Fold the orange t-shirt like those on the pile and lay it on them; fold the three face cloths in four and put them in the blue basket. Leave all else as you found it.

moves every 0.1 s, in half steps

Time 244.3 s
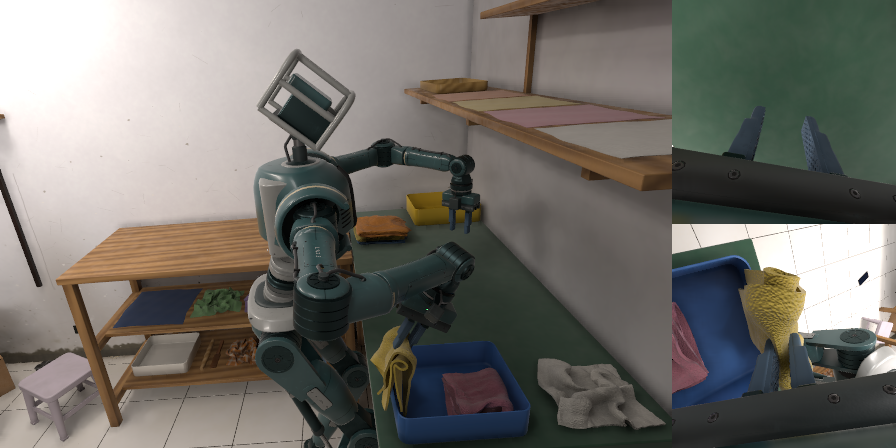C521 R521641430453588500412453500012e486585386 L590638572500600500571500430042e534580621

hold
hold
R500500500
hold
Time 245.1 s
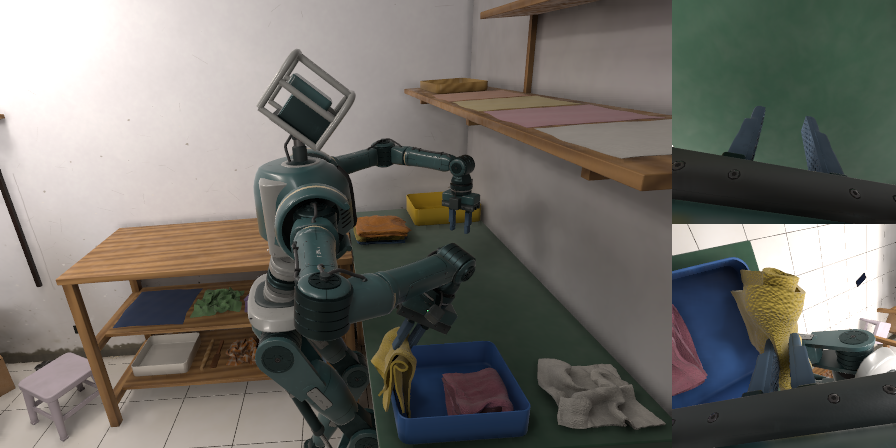C521 R521641429452587500413452500012e487585386 L590638572500600500571500430042e534580621

hold
hold
hold
hold
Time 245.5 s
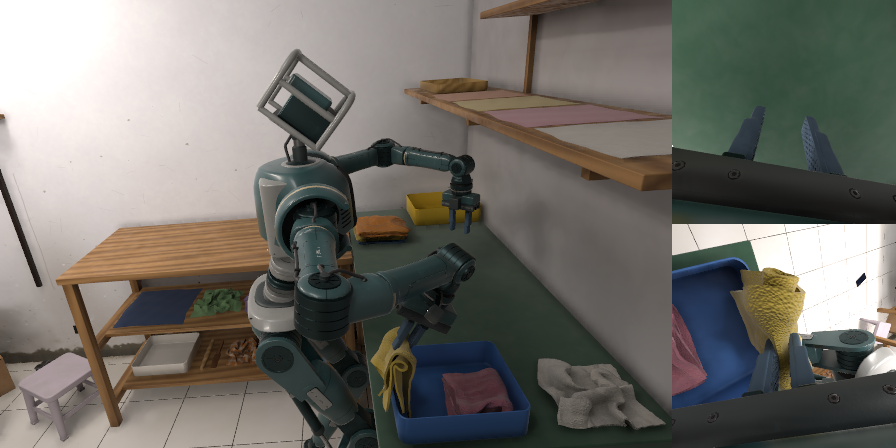C521 R521641429452587500413452500012e487585386 L590638572500600500571500430042e534580621

hold
hold
R492496502501502506500
R481492502500502513500
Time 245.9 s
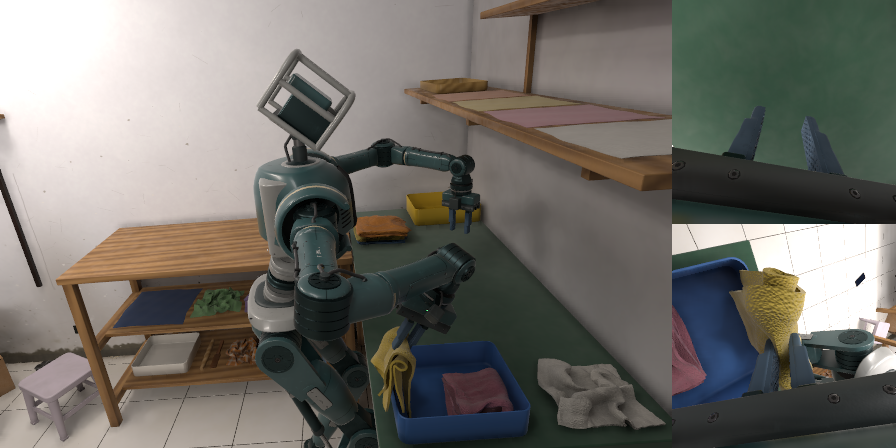C521 R521641430450587500413450500012e487585386 L590638572500600500571500430042e534580621

R473490504499500521500
R469488504499500525500
R470496503500502524500
R477508502501502520500
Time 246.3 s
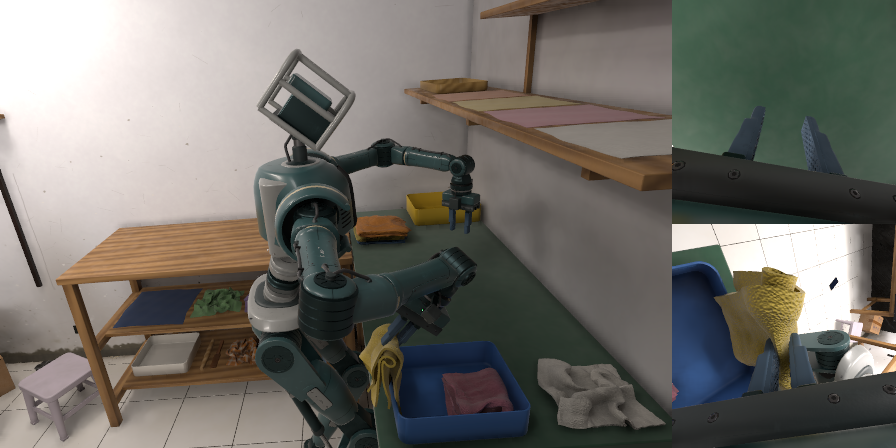C521 R514639430437578500422437501012e489585386 L590638572500600500571500430042e534580621

R483520501500500513500
R489528501500500509500
R503530501501500506500
R515526499
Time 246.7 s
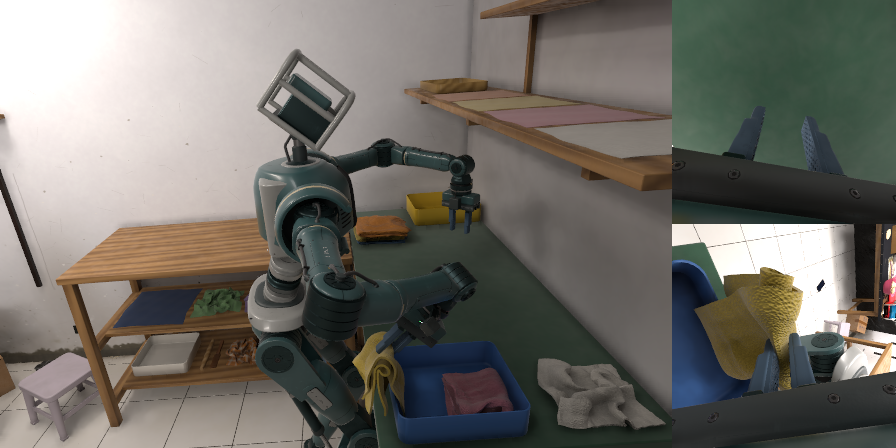C521 R512645431432573500427432500012e492586386 L590638572500600500571500430042e534580621

R521524499
R524522500
R527520500
R529520500
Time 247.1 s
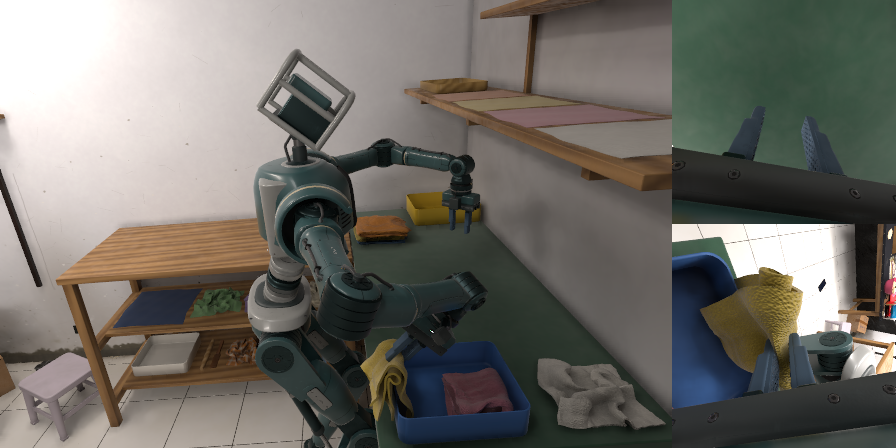C521 R517649430431573500427431500012e498587387 L590638572500600500571500430042e534580621

R530518499
R530516499
R529518500
R529520500499500498500e530498508
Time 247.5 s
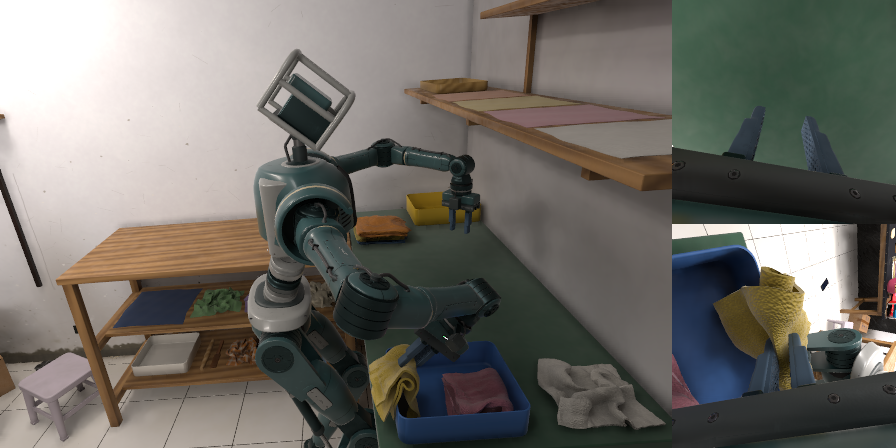C521 R524654430432573500427432500012e504588389 L590638572500600500571500430042e534580621

R527522500
R527522500500500496500
R526524499500500496500
R526522499500500496500
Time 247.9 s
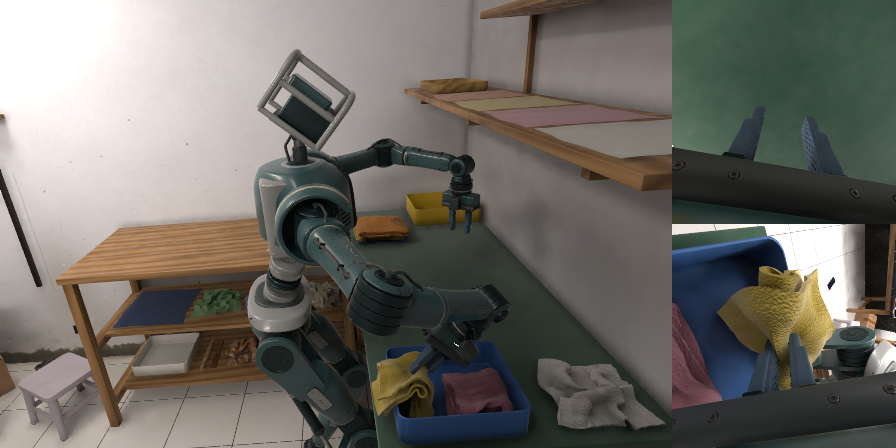C521 R530659430434575500425434501012e509588391 L590638572500600500571500430042e534580621

R527524500499500494500
R527526500499500489500
R524528500498500487500
R524528500500500487500
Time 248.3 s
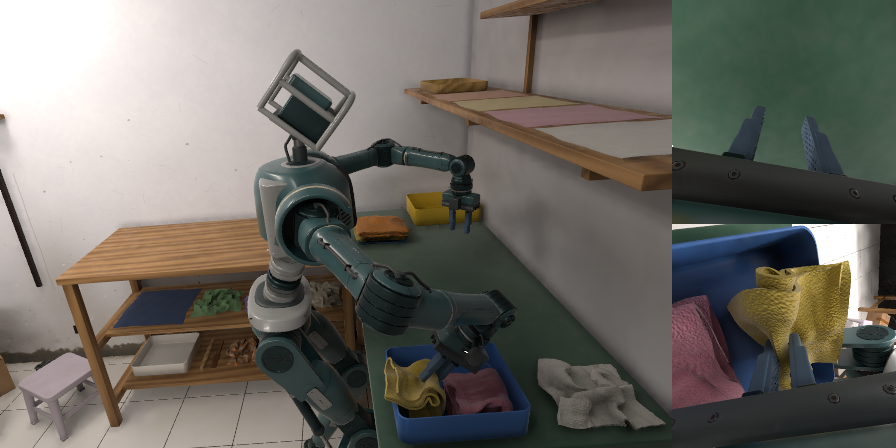C521 R536664430439579500421439501012e512590392 L590638572500600500571500430042e534580621

R522530500501500484500
R520532499500500482500
R515528499499500483500
R511520499500500487500
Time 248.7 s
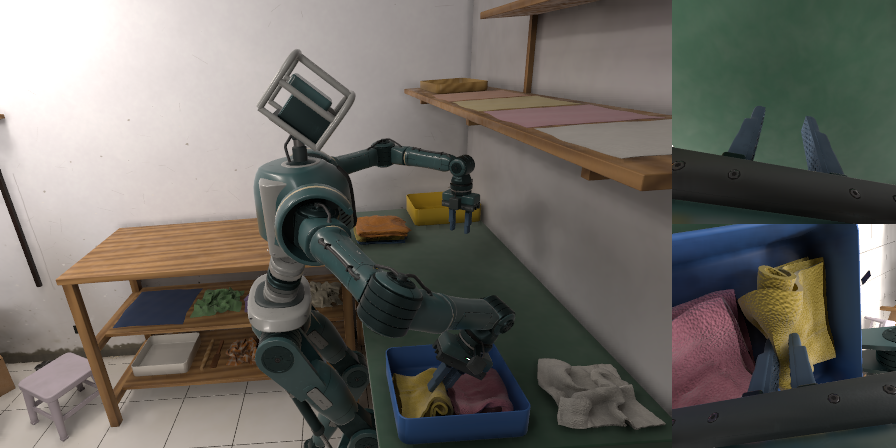C521 R540671430448586500414448501012e513591392 L590638572500600500571500430042e534580621

R506510499500500491500
hold
hold
hold
hold
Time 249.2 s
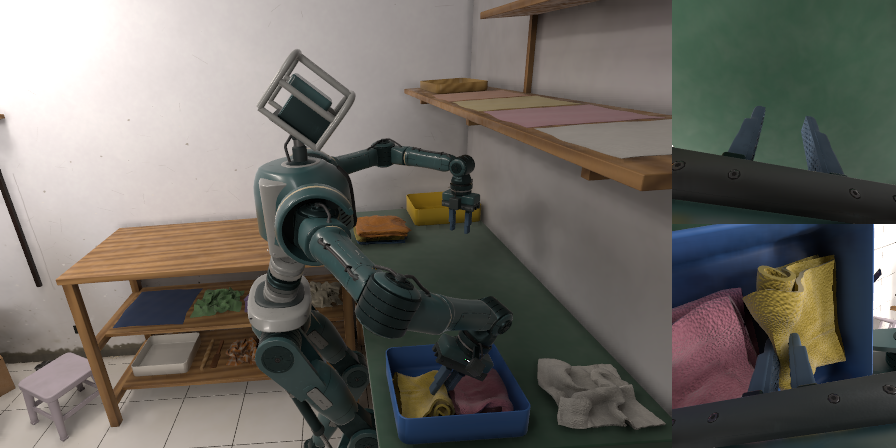C521 R541672430451587500413451500012e512591392 L590638572500600500571500430042e534580621

R501500502501500497510
R502498504500498496516
R501496502500498496500
R503494501500500496509
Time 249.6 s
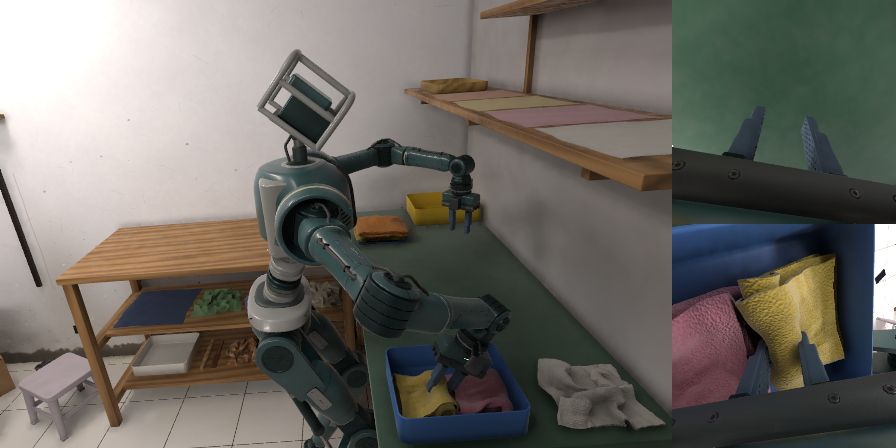C521 R541671431453588500412453500032e511590392 L590638572500600500571500430042e534580621

R504492500501500493500
R507488501499500489504
R512486501500500487500
R515486499499500485500
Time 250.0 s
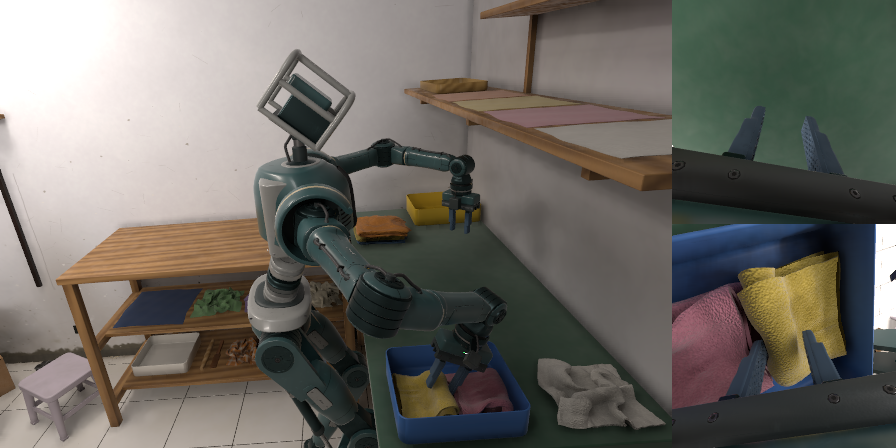C521 R543669431461592500408461500041e508589391 L590638572500600500571500430042e534580621

R517486499500500482500
R521484501499500480500
R525482501499500480500
R524478500501500479500
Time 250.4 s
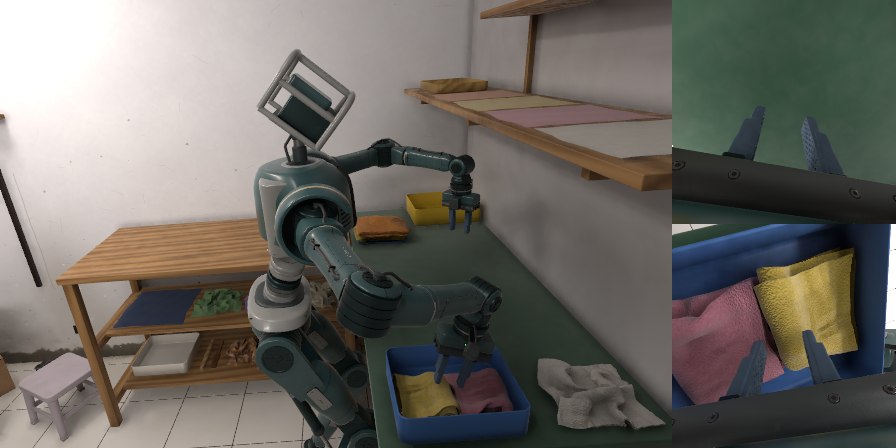C521 R547665431473596500404473500041e504588389 L590638572500600500571500430042e534580621

R521474499501500479500
R520468499499500479500
R512458501499500480500
R504452500500500482500
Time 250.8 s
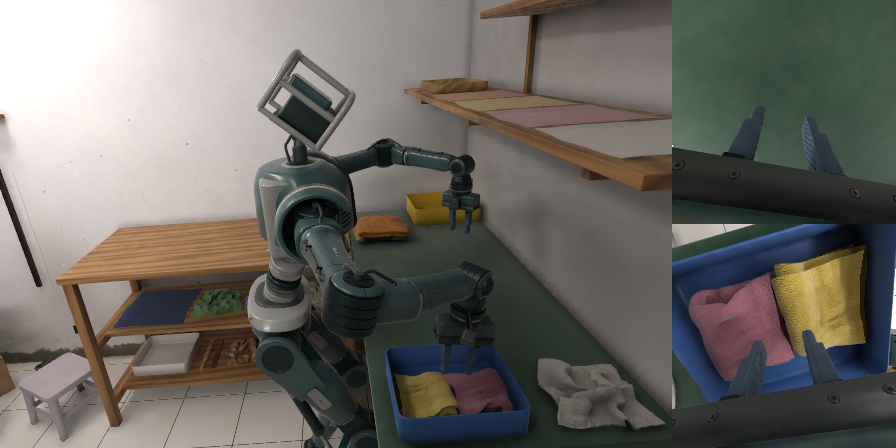C521 R551657431490600500400490500041e498586387 L590638572500600500571500430042e534580621

R498448501500500482500
R494446501500500482500
R488448499
R484454499
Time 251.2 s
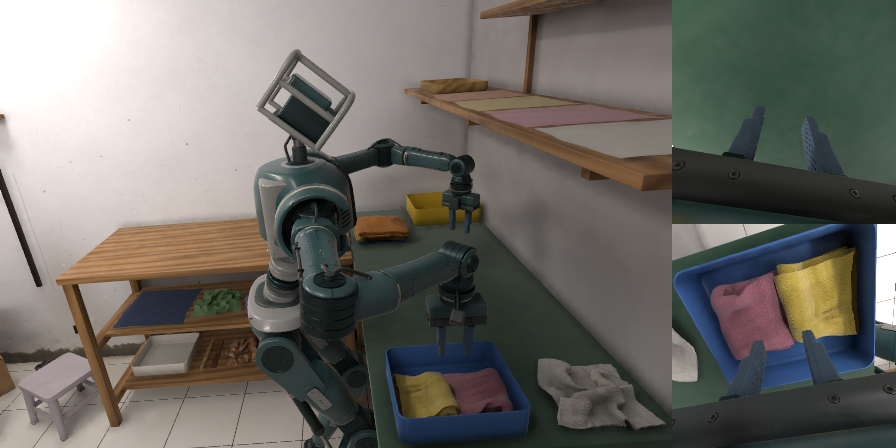C521 R550647431500600500400500500041e489585386 L590638572500600500571500430042e534580621

R485464501500500500500
R487476502
R493488499
hold
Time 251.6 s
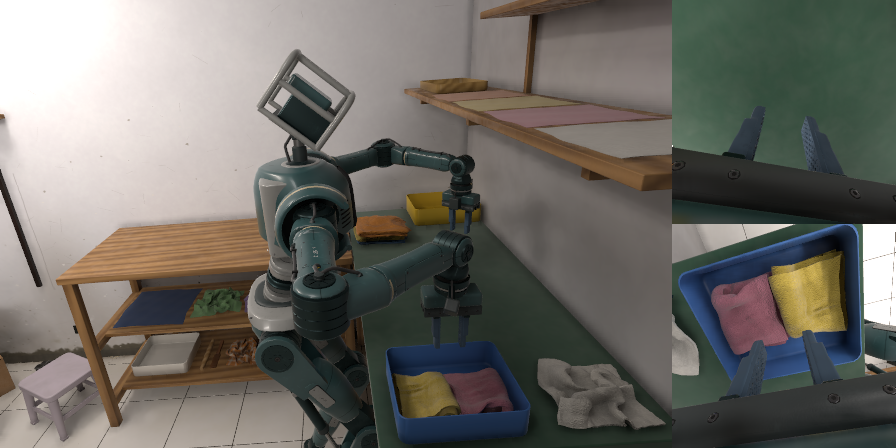C521 R547641431501600500400501500041e486585386 L590638572500600500571500430042e534580621

R500500500
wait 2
B501497497
B502491491
B502485485
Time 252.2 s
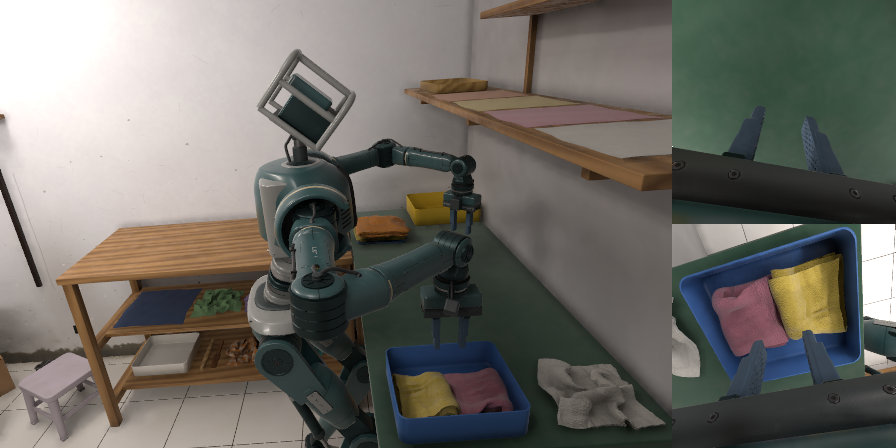C521 R547641429501600500400501501041e485585384 L591638569500600500570500429042e535580619

B503479479
B504474474
B505470470
B505468467
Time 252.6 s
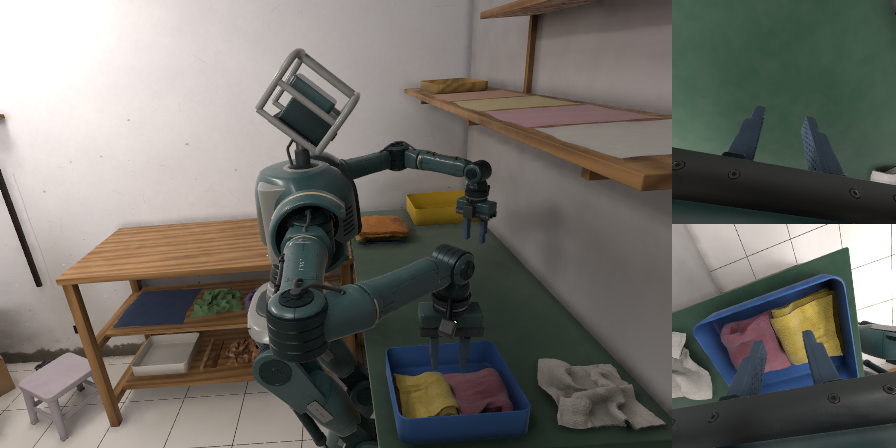C521 R542641412500600500400500508041e478585372 L597638549500600500565500424042e545580603

B505466465
B505465465
B505465465
B505467466
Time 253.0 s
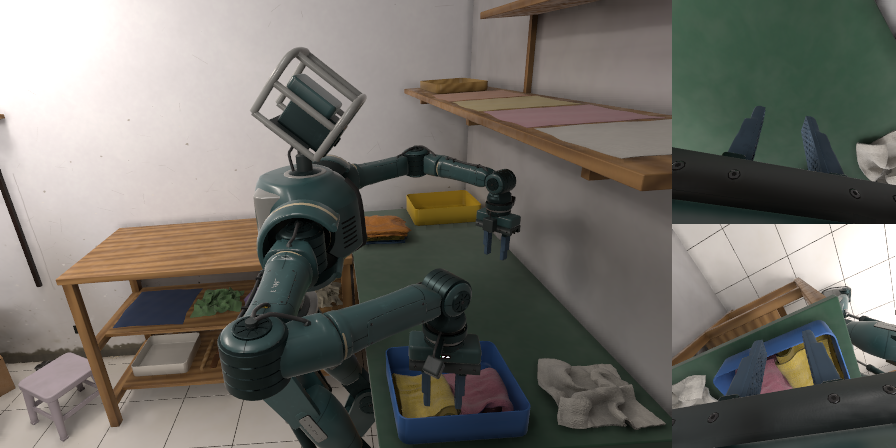C521 R533641389500600500402500519041e465585356 L602638519500600500556500417042e557580578

B505469469
B504473473
B503478477
B502483482
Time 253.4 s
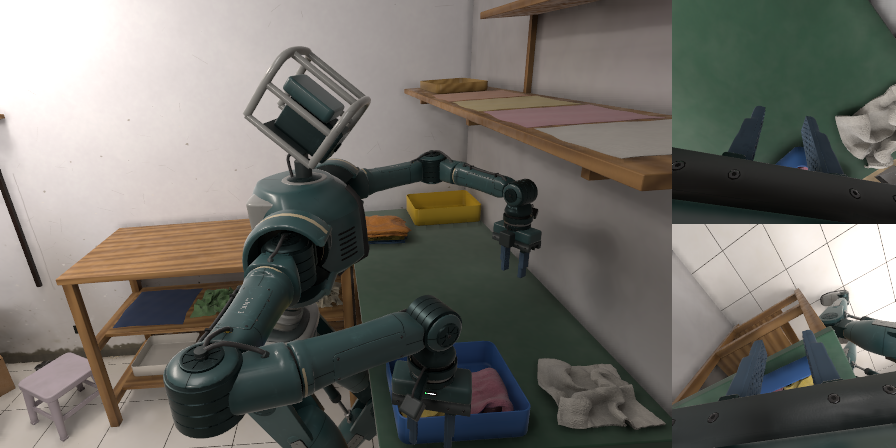C521 R525641371500600500404500527041e454585345 L605638495500600500549500413042e565580558

B502489488
B501495495
hold
hold
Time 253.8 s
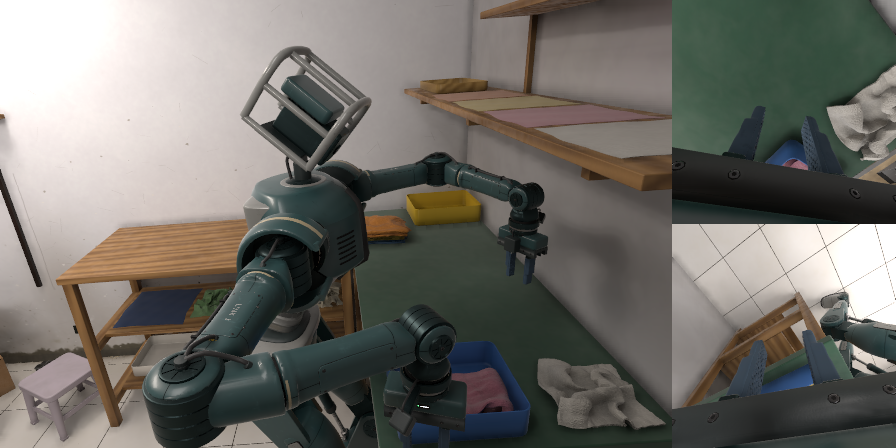C521 R522641367500600500404500529041e451585342 L605638489500600500547500412042e566580553

hold
hold
R515502508500498500500 L501504493500496500500
R534502519502494499500 L502510486498490501500
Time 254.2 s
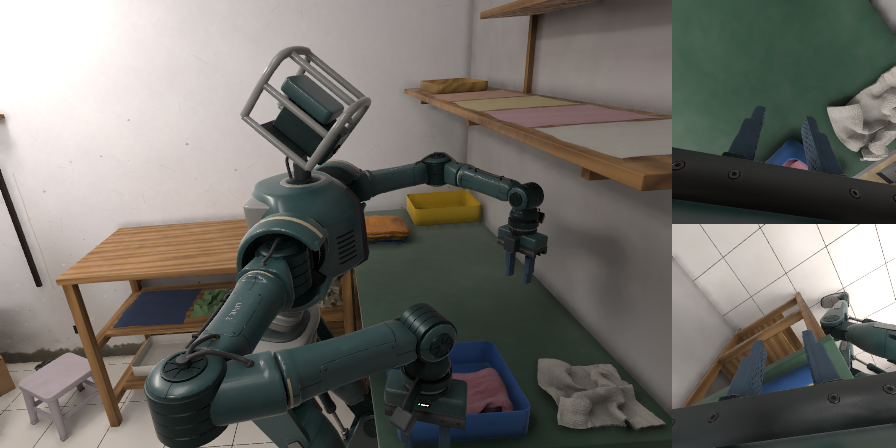C521 R523641368500600500404501529041e453585342 L605638489500600500548500412042e566580553

R553504528502492499500 L505516478497486499500
R563506534502490499500 L505518473497484499500
R567508539501488497500 L506518471497482499500
R567506539501488497500 L506520471496482500500
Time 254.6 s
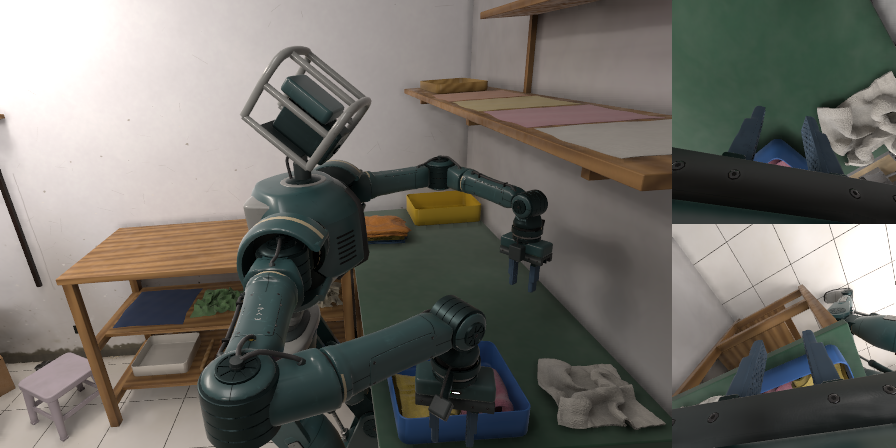C521 R534642374501600501403501523041e468585340 L606642484500600499557499418042e568582548

R569506538502488499500 L506520471496482500500
R569506538502490499500 L506518471497482499500
R569506538501490497500 L506518471497482499500
R566506537501488497500 L504520471496482500500
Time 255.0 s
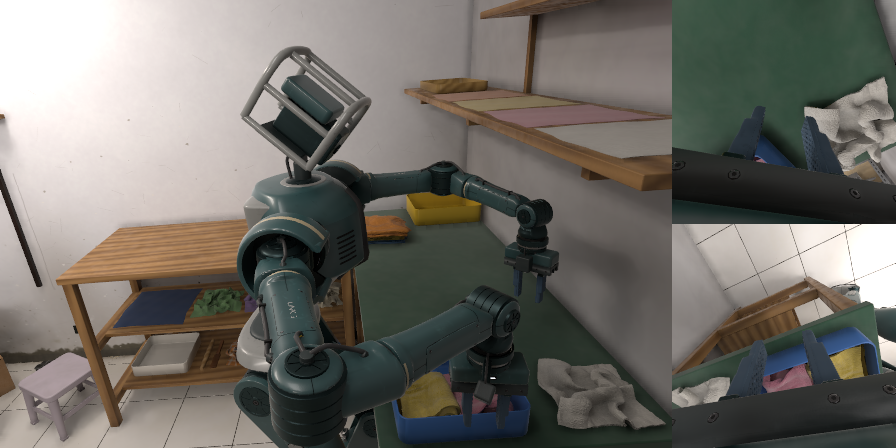C521 R551643383502600502401501513041e486586342 L607646477501600496569496428042e569585543

R566506537503488496500e569496520 L505520473496482500500
R567506539503488496500 L507518472497482499500
R567506539501490497500 L506518471497482499500
R567506539502490499500 L504520471498482501500
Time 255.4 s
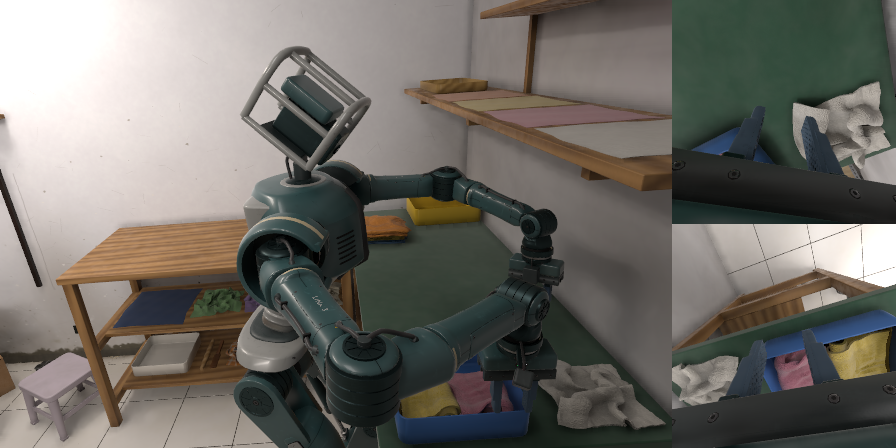C521 R566645392503600504400503505041e502586348 L609651471502600494578494438042e569588538

R568504536502488499500 L504520471498480501500
R568506536501488497500 L506518471496480500500
R566516535503490496500 L506518471496482500500e502504472
R563526534503490496500 L507520472497482499500
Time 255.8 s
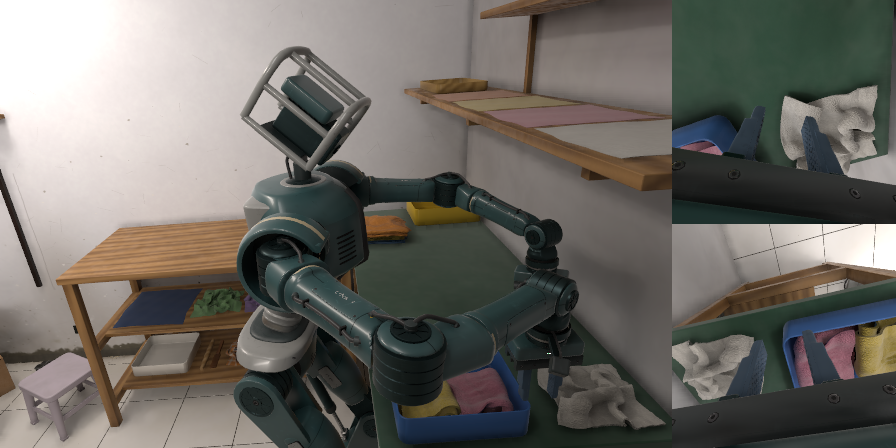C521 R581647400503600505400504496041e516587356 L610655465503600492586494450042e570590532

R564530532503492496500 L506518471497482499500
R563534530500492496500 L505522473497484499500
R563536530500492496500 L504532476497490499500
R560538529502492495500 L501544479
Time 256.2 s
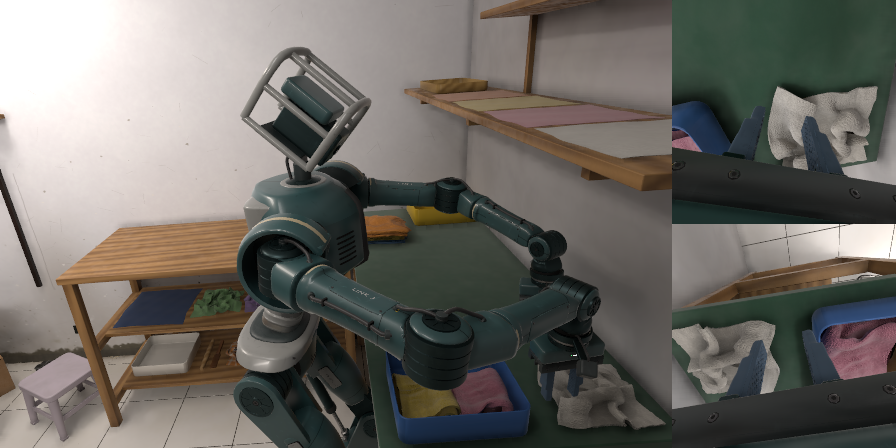C521 R595654407505600507401506490041e526592366 L611660459504599491591492460042e569593526

R548544526503494496500 L501548484
R534550521501496497500 L501546484
R518550514 L500538487
R506542508 L499530489
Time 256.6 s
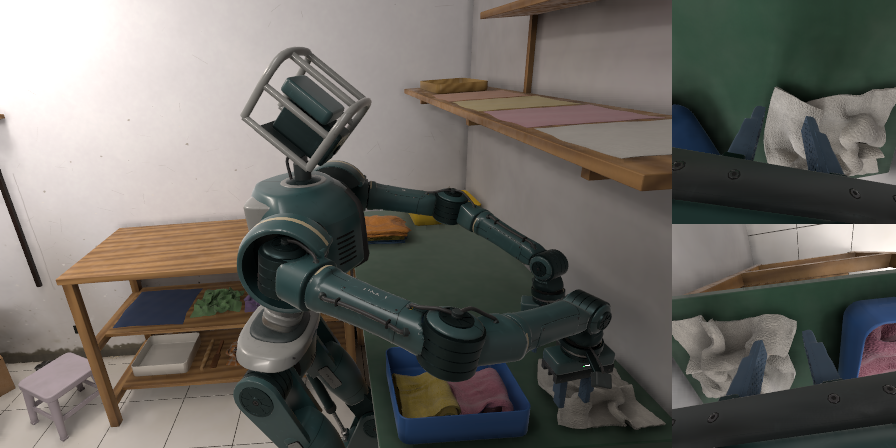C521 R603664412507599508401508487041e532597375 L611670455504599490591492460042e568599521

R499524503
L499504498
hold
hold
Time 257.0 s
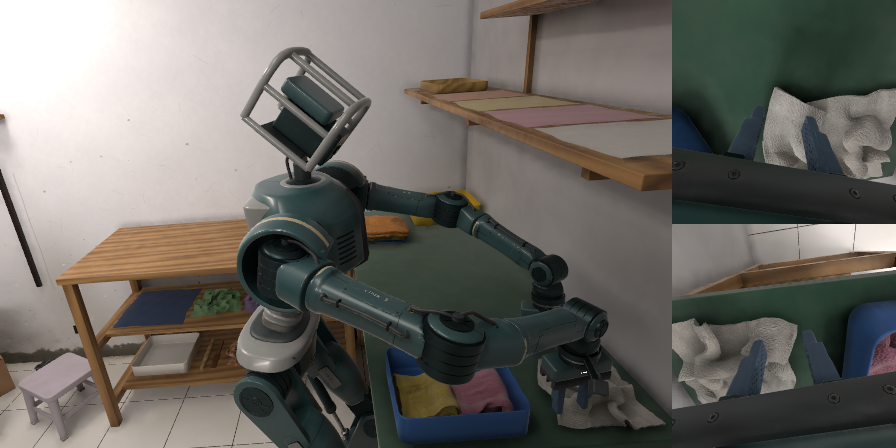C521 R603667412507599508401508487041e532599375 L611672455505599491591492460042e568600520

R501508502e501496506 L501508497e497498493
R500516504 L501514493
R498522505 L500516491
R500522504 L498516492
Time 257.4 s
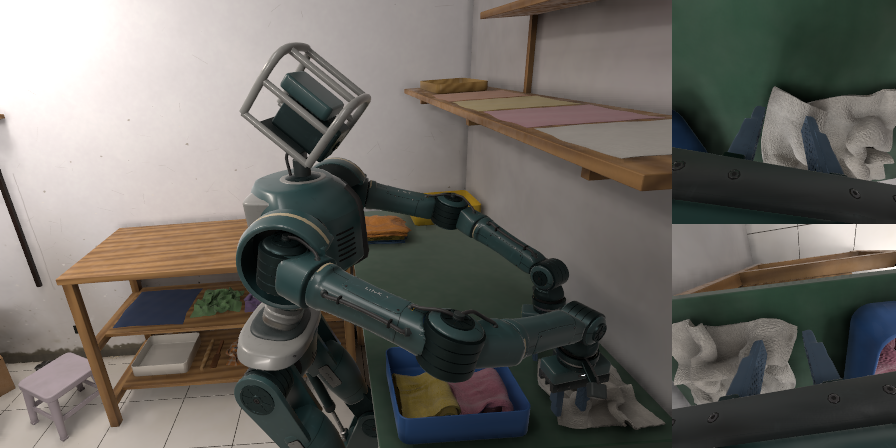C521 R602669413507599508401508487041e532599376 L611674454505599490591492460042e567600518

R501512502
hold
hold
hold
R500500500
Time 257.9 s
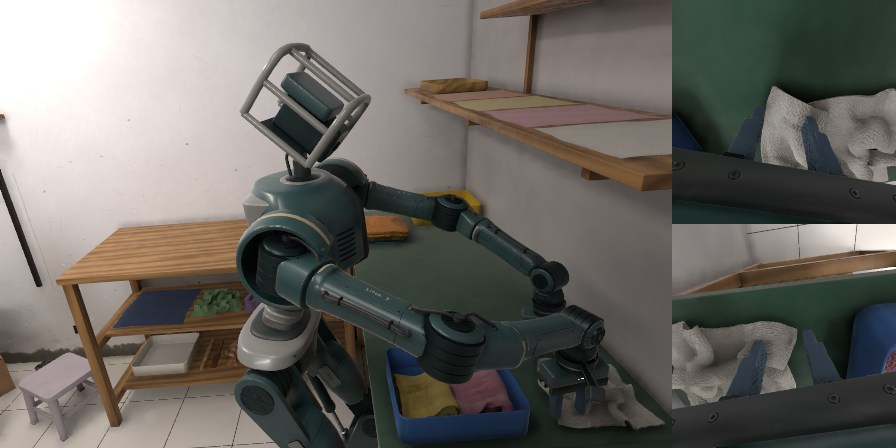C521 R603672413507599508401508487041e532600377 L611675453505599491591492460042e567601517

R500504500 L500504500
R500510500 L500506500
R500512500 L500508500
R500512500 L502506499
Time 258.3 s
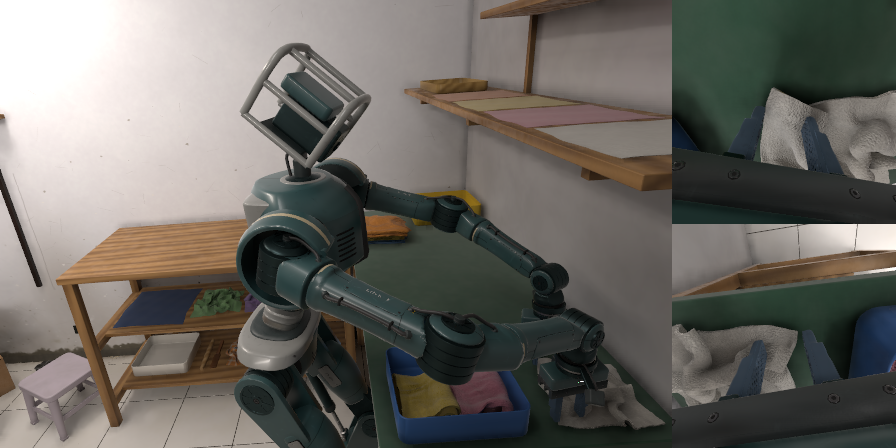C521 R603673413507599508401508487041e532601377 L611677453505599491591492460042e567602517

R498512501 L500508500
R498512501 L499508498
R500512500 L500508500
R500512500 L500508500
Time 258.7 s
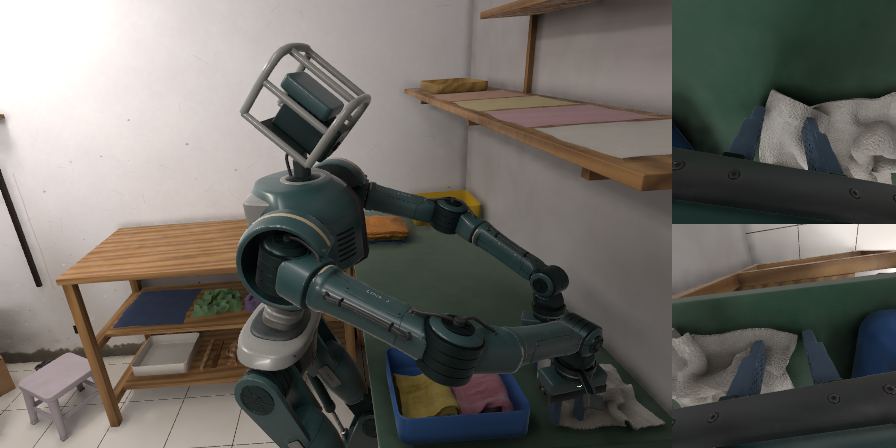C521 R602676413507599508401508487041e532602378 L611678453505599490591492460042e566602516

R500512500 L500508500
R500508500500498500500
L498504501
hold
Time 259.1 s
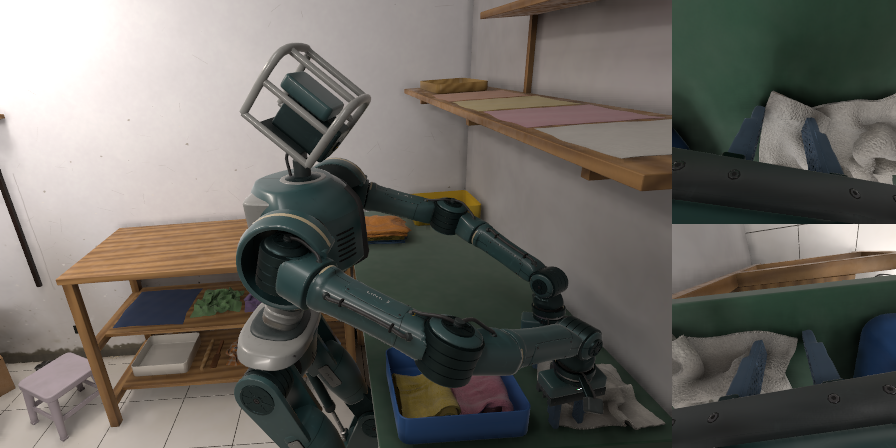C521 R602678413507599508401508486041e533603378 L611679453505599490591492460042e566603516

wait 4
R500504500 L500504500
R500506500 L500506500
R500508500 L500506500499500503497
R502508499
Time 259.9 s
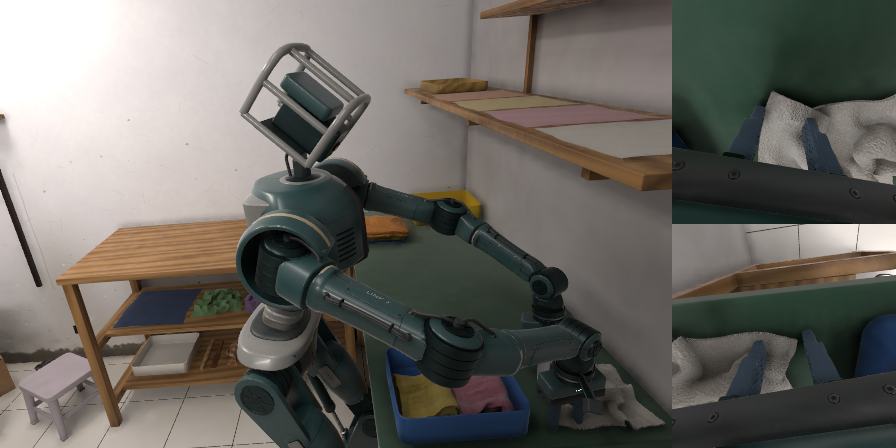C521 R602678413507599508401508486041e533603379 L611679453505599490591492460042e566603516

R500508500
R500506500 L498506501
R500508500
hold
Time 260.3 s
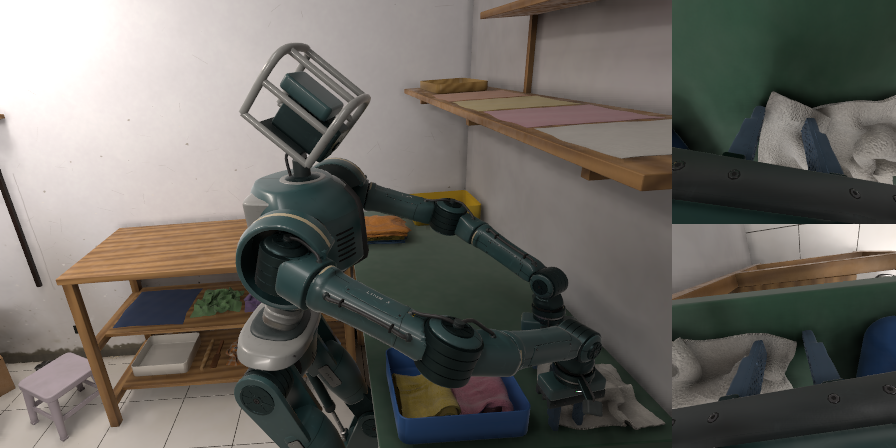C521 R602679413507599508401508486041e533604379 L611679453505599490591492460039e566603516

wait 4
L498508501
hold
hold
R501508502500500500496 L498508501501500502496
R503508501 L500508500
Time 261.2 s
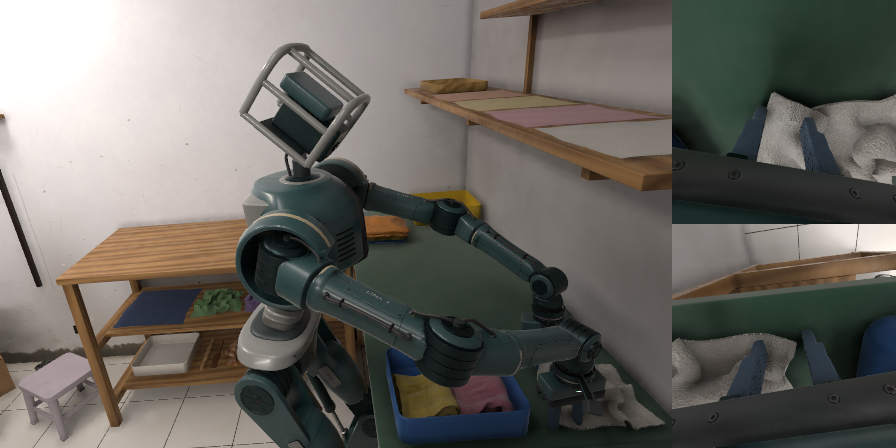C521 R602679413507599508401508486037e533604379 L612679453505599489591491460036e566603516

R505508502502500499492 L502508499501500502492
hold
R504508500500500500494 L500510500503502501497
R505508502 L502510499
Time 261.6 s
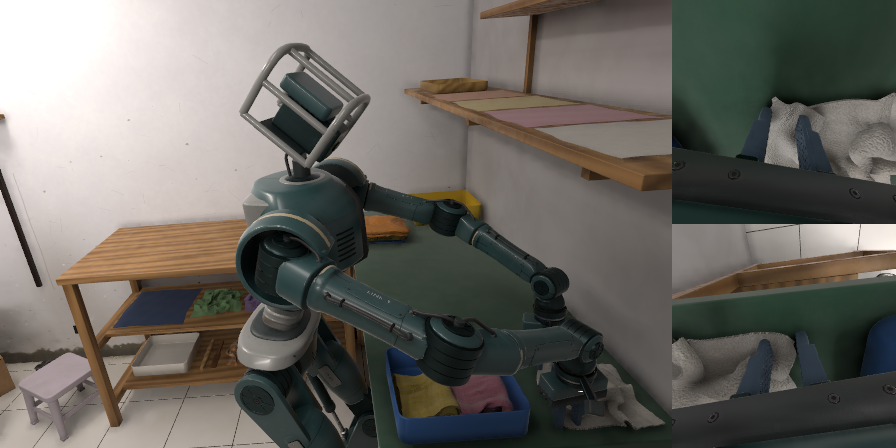C521 R603679413507599508401508486026e533604380 L612679452505599490591491460027e566604515

R503508501500500500496 L502508499501500502495
R504508500
R503508501501500502496 L500510500502500504496
L502510499
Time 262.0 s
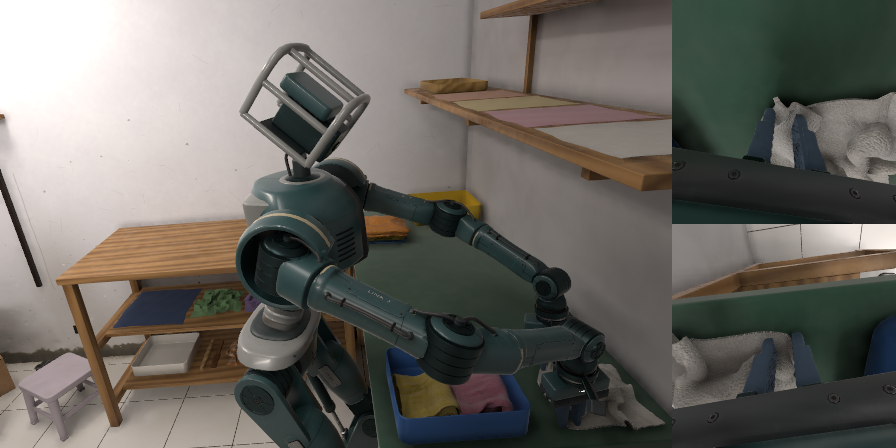C521 R604679413507599508401508486019e534604381 L613679452505599490591491460020e565604514

R503510501501500502496 L502508499501500502495
hold
R503508501499500503496 L500508500501500502494
L502510499
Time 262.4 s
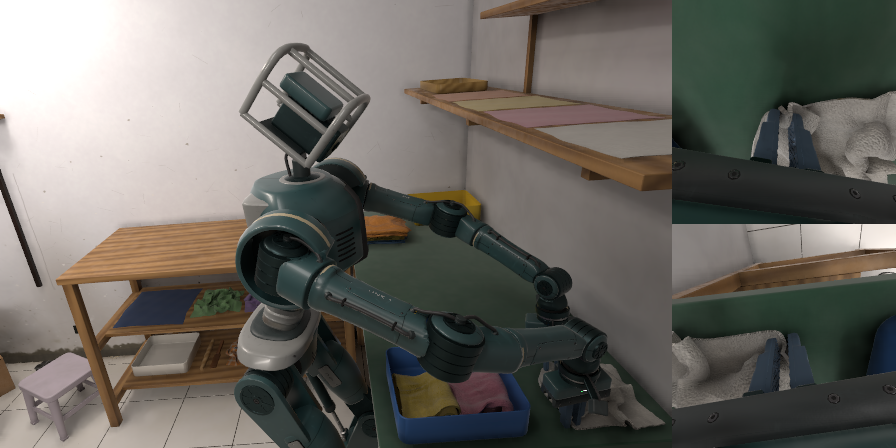C521 R605679414507599508401508487011e534604382 L613679452505599489591491460012e565604513

R503510501500500500495 L504508498501500502494
R504510500500500500495 L505508497501500502494
R503510501 L507508497
hold
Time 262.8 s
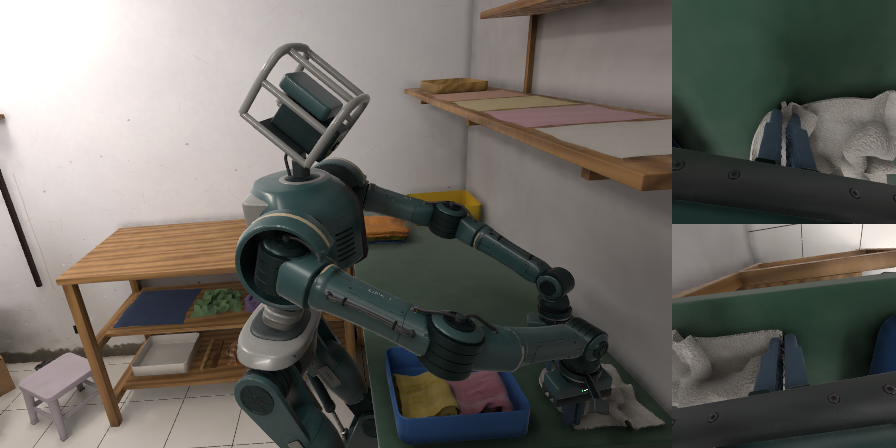C521 R606679414507599508401508487004e535604383 L614679452504599490591492460007e565604511

R502510499
hold
hold
R502498499500504500500 L504500500502496499500
R501484497498508501500 L503490501502494499500
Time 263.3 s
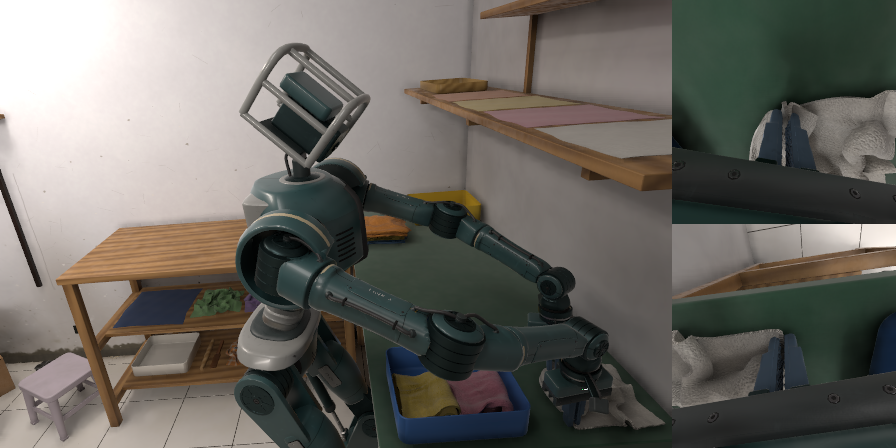C521 R606678414507599508401508489004e535604382 L614678451504599491592492461006e565603511

R500466496496510502500 L502476504504494498490
R499452498497512499500 L500460504504492498500
R497450499497512499500 L500450504502492499500
R496452497498512501500 L502448508502494499500
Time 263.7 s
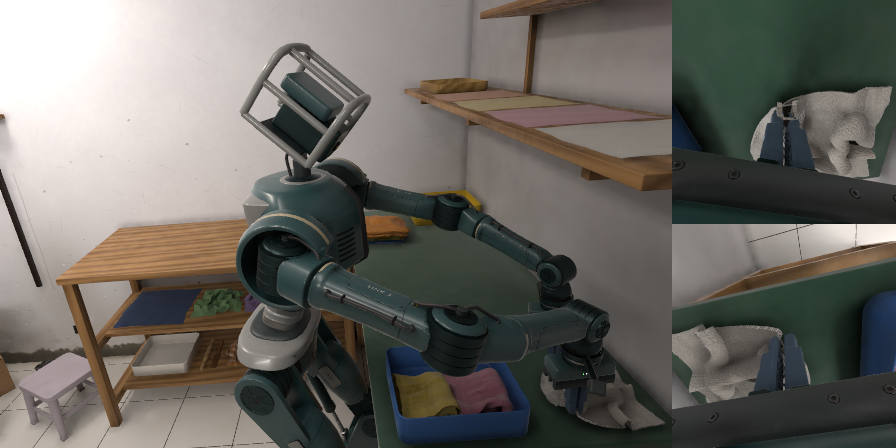C521 R605668413508600505400508497004e534599379 L614669452506600493594492466004e567599514

R498452501498512501500 L502450513502494499500
R498450501498514501500 L501452515502494499500
R497450499498514501500 L501452515502494499500
R497452499498512501500 L502452514503494501500e505468515
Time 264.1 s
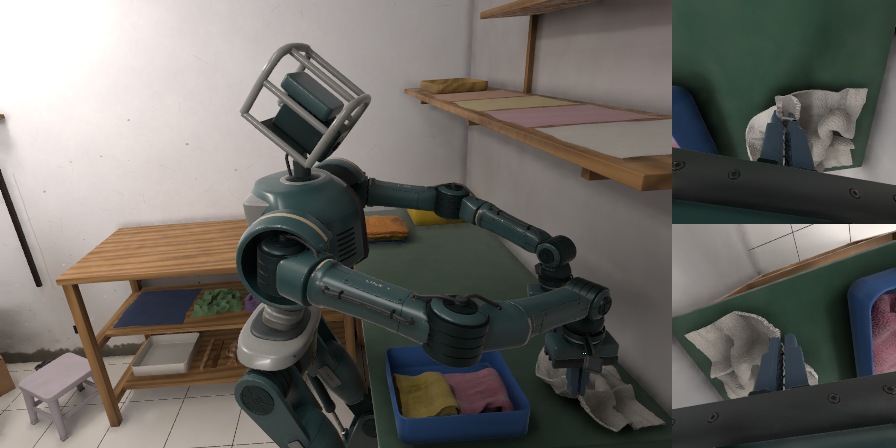C521 R605659413508600503400507506004e534593377 L614660455507600494595492469004e568594519

R496452500496512500500 L502452514503494501500e504468513
R496452502496514500500 L502452514504494498500e504470513
R498452501498512501500 L502452514504494498500e502472514
R497452499498512501500 L501452515503494501500
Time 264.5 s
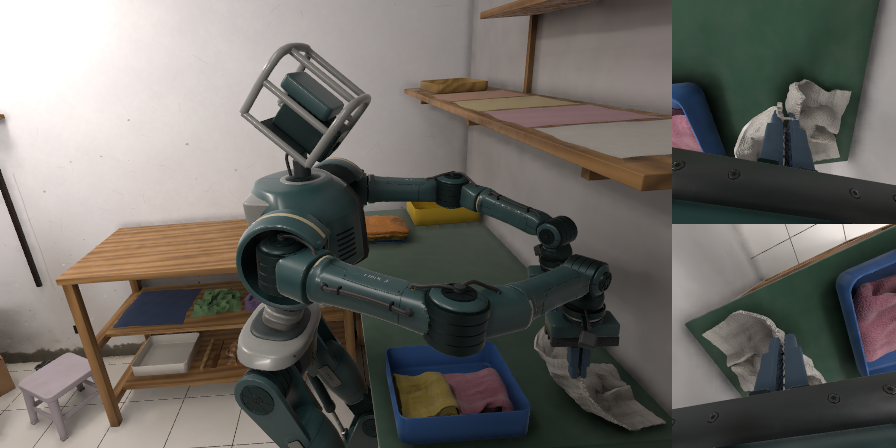C521 R604647413508600500402508516004e534588376 L615648459508600497596492473004e569587522

R496452500497514499500 L500452513502494499500
R493452503497512499500 L499452512502494499500
R493452503498508501500 L498452510
R494452505500504500500 L498452510502500499500
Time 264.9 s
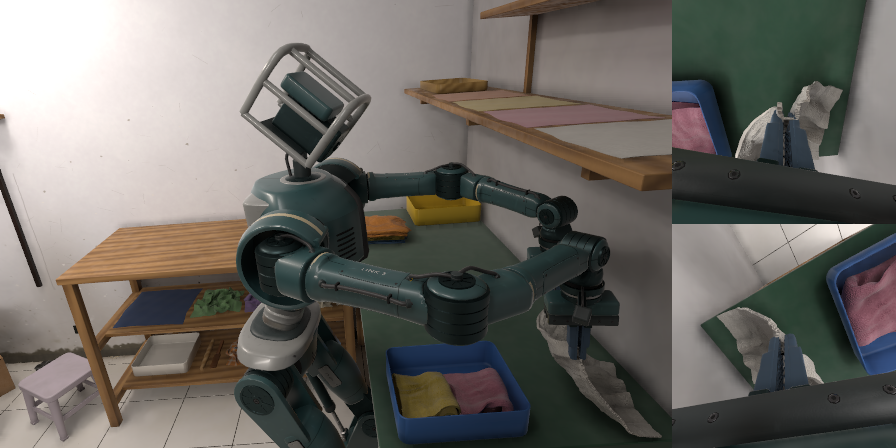C521 R603636414508600498403508524004e534583376 L615637461508600498597492476004e570582525

R494452505 L498452510
R493450503500502500500 L496452511499502498500
R493452503500502500500 L496452511e500472513
R494452505 L498452510e496468511
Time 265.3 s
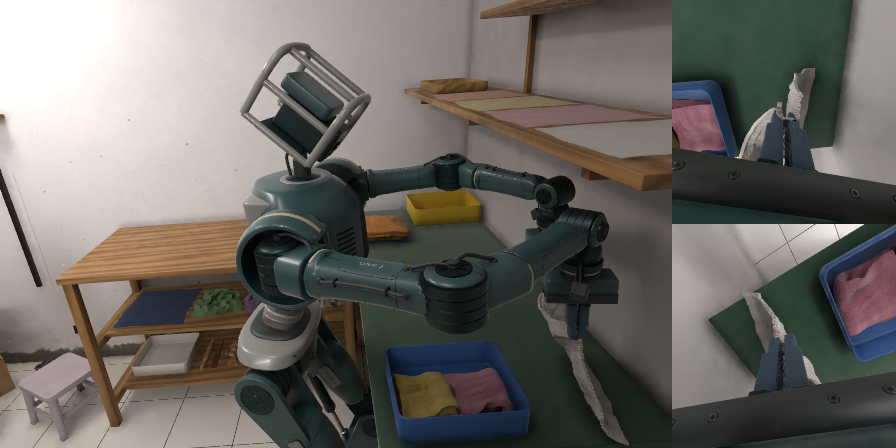C521 R601626415508600498403509525004e533578375 L614626463509600498596490475004e570576528

R494452505499502498500 L498452510500500500500
R493452503 L496452511500502500500
R493452503500502500500 L498450510
R494454505500502500500 L498452510
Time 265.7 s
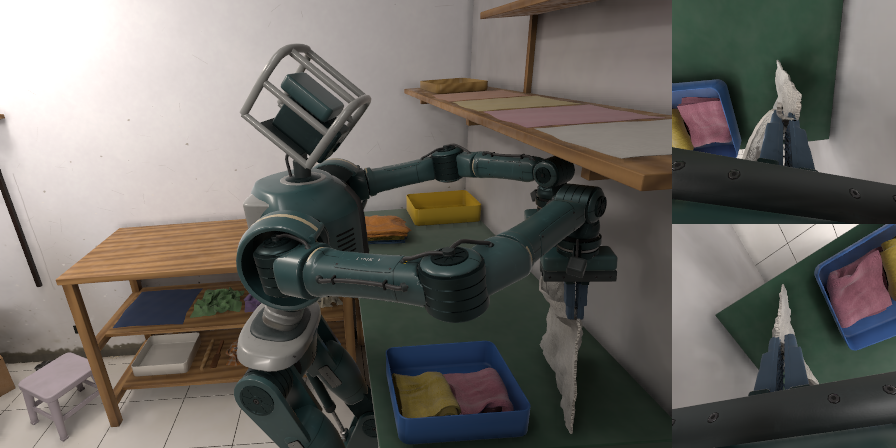C521 R599615416509600498404509526004e533573375 L613616465509600497596490474004e569571530

R495462504 L497464508500500500500
R496474502 L499474507
R501478502 L500486504
L501494502499500498500
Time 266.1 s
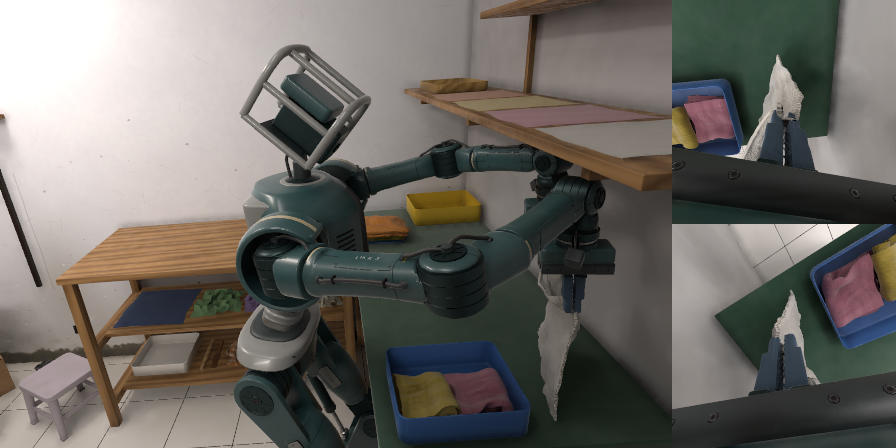C521 R598613416507600497404508526004e533571376 L613611466509600497596490473004e568568530

L501500502
hold
R506478504502502495500 L500504504500500500500
hold
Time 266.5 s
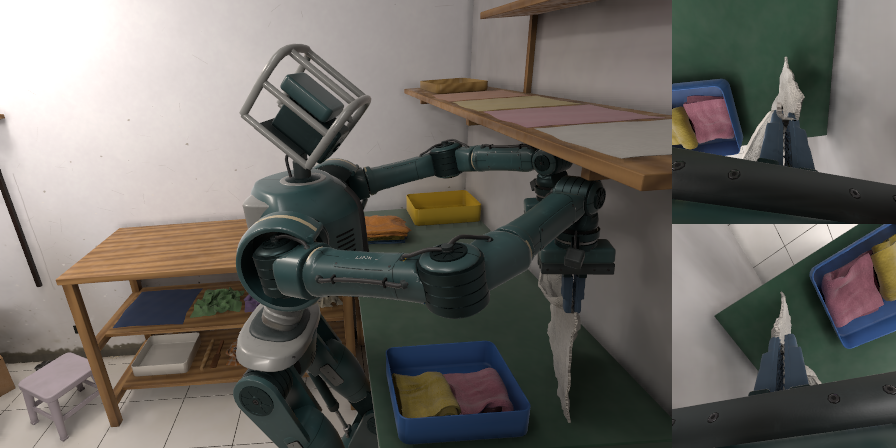C521 R598613416507600497404508526004e533571376 L613611466510599497596490473004e568568531

hold
B500502503
B498507508
B497514515
